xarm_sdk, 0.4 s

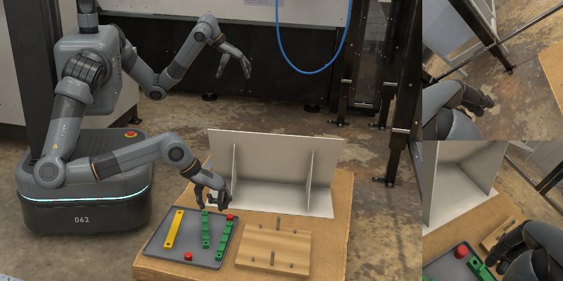R 429 -375 243, 0 0 -100, 100 -3 0, 37, tips 17 20 124, 26 73 125, 6 74 124, -13 40 66. L 553 222 457, 0 0 -100, -100 0 0, 96, tips 17 13 122, 29 -106 123, 6 -107 125, -18 -107 121. Base. Camera 346 -1506 1000, 6 90 -43, 100 -7 1
right.set_servo_cartesian([429.3, -375.0, 242.5, 179.9, -0.1, 88.1])
right.set_gripper_position(328)
right.move_thumb(17.4, 20.1, 123.5)
right.move_index(25.9, 73.2, 124.7)
right.move_middle(5.6, 74.1, 124.1)
right.move_ring(-13.1, 39.8, 66.2)
left.set_servo_cartesian([553.2, 221.5, 457.1, 180.0, 0.0, -90.0])
left.set_gripper_position(850)
left.move_thumb(16.9, 12.7, 122.0)
left.move_index(29.1, -106.0, 123.5)
left.move_middle(5.6, -106.9, 124.6)
left.move_ring(-18.0, -107.0, 121.0)
base.move(0.0, 0.0, 0.0)

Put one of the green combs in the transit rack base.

right.set_servo_cartesian([412.7, -369.3, 217.0, 179.9, 0.0, 88.1])
right.set_gripper_position(366)
right.move_thumb(17.1, 18.0, 124.0)
right.move_index(26.2, 75.6, 124.9)
right.move_middle(5.6, 76.2, 124.7)
right.move_ring(-13.1, 39.9, 67.1)
base.move(0.2, 0.0, 0.0)
